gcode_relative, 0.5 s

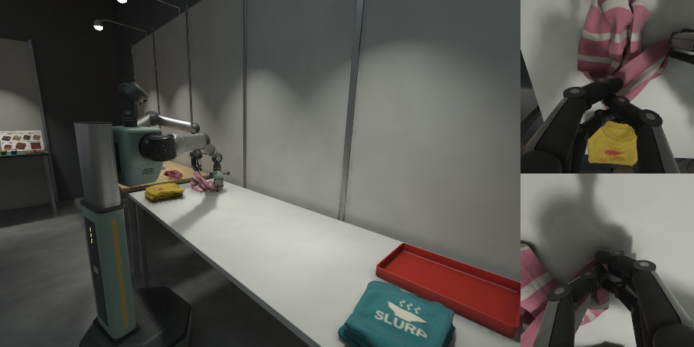R 651 38 19, -1 1 -100, -36 -93 0, 1, tips 0 -10 144, 23 -6 142, 0 9 147, -23 -3 144. L 614 210 152, -1 0 -100, -19 -98 0, 0, tips 0 3 142, 23 10 141, 0 -12 149, -23 11 141. Base. Camera -550 -1264 533, 78 59 -22, 61 -79 1

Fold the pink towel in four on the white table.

T1 G91 G1 X-8.1 Y-10.0 Z27.2 A-0.5 B0.2 C0.1 S0.0
